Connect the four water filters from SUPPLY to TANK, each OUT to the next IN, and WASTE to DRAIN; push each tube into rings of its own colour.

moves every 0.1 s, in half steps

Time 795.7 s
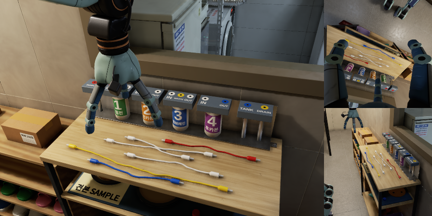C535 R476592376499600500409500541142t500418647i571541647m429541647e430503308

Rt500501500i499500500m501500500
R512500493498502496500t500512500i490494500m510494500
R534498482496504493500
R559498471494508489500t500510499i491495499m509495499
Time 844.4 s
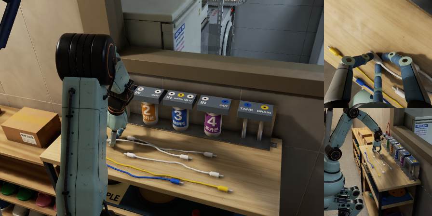C535 R443677453471595510590531470022t500479646i516509646m484509647e462561380

Ri496498500m504497500
R496504502m504498500
R496500502i499499500m501500500
R498498501t500509496i491495495m509495495
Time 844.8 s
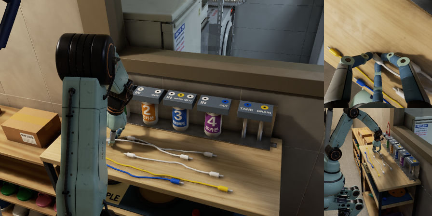C535 R442677454471595510590530470020t500477647i514508647m487507647e462561381

R500492500t500517492i481489488m519489488
R500482500t500522489i475485482m526485481
R500476500t500516492i475487482
R500474500m525489482
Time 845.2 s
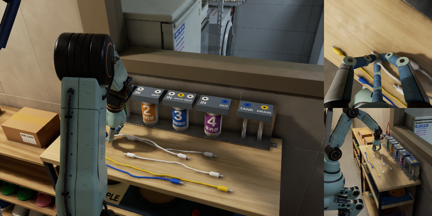C535 R442674454471595510590530470011t500486643i512505645m488504646e462560379

R500480500t500511495i475489483m526489482
R500488500m526490482
Ri474489482
hold
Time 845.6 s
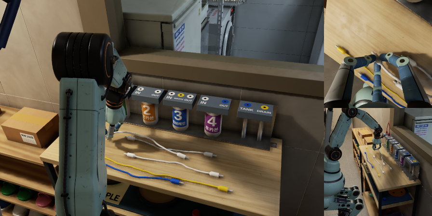C535 R442671454472595510591530470010t500486643i512505645m489505646e461559377

hold
R502488504496498493500i474490482m527490481
R501474506494498485500
R502462508493498474500
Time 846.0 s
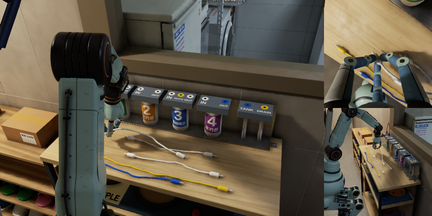C535 R443667455479597507593522470010t500487643i512506645m489505646e461559377

R506454511492496468500
R507448512490496464500t500510495i473491482m528491481
R507450512490496464500
R504450512491496466500
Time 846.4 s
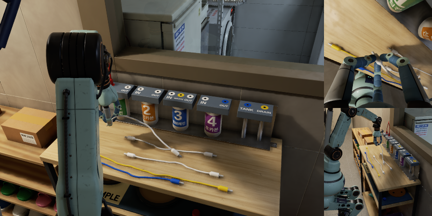C535 R445656457505600500596496473010t500487643i512506645m489505646e458559378

R504448512491498466500t500509496m527492482
R505450513490498464500
R505452513490496464500
R506452511490496464500t500508496i473491482m528492481
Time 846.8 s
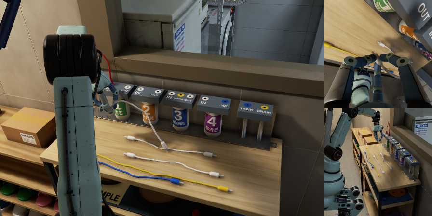C535 R447645460531595494592469477010t500487643i512506645m489505646e453562382

R506452511490496464500
R505452513490496464500
R507452517491494466500
R512458527491488471500
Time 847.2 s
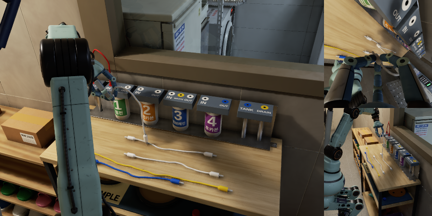C535 R449634463554584490582445483010t500487643i512506645m489505646e447566389

R518466543493480474500t500507497i473492482
R523478556497472481500
R524490562500466491500
R524498562500464496500t500506497i472492481m529493480
